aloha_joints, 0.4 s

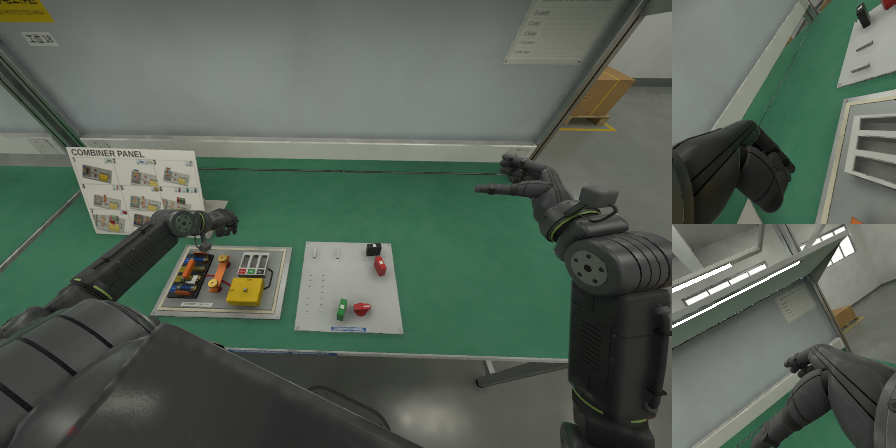R joints 22 24 -10 130 32 -60 85, 539 -107 1281, 42 87 -26, 91 -41 9, 81, tips 13 -10 103, 18 89 104, 3 90 105, -11 90 102, -24 88 86. L joints -21 55 14 92 71 -39 -31, 435 500 951, 15 10 -98, -96 27 -12, 0, tips 17 -37 67, 15 -40 104, 5 -37 63, -8 -33 56, -19 -33 50. Torso joints 883. Base. Camera 124 30 1548, 59 23 -77, 37 -93 0
[-0.365, 0.955, 0.241, 1.612, 1.231, -0.679, -0.546, 0.00, 0.017, -0.037, 0.067, 0.015, -0.040, 0.104, 0.005, -0.037, 0.063, -0.008, -0.033, 0.056, -0.019, -0.033, 0.050, 0.391, 0.422, -0.178, 2.265, 0.556, -1.048, 1.475, 1.00, 0.013, -0.010, 0.103, 0.018, 0.089, 0.104, 0.003, 0.090, 0.105, -0.011, 0.090, 0.102, -0.024, 0.088, 0.086, 0.883, 0.000, 0.000, 0.000]

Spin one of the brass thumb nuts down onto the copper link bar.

[-0.529, 0.900, 0.504, 1.660, 1.453, -0.957, -1.021, 0.00, 0.017, -0.037, 0.068, 0.015, -0.041, 0.105, 0.005, -0.037, 0.063, -0.008, -0.033, 0.056, -0.018, -0.033, 0.051, 0.393, 0.421, -0.178, 2.264, 0.554, -1.049, 1.476, 1.00, 0.013, -0.010, 0.103, 0.018, 0.089, 0.104, 0.003, 0.090, 0.105, -0.011, 0.090, 0.102, -0.024, 0.088, 0.086, 0.883, 0.000, 0.000, 0.000]
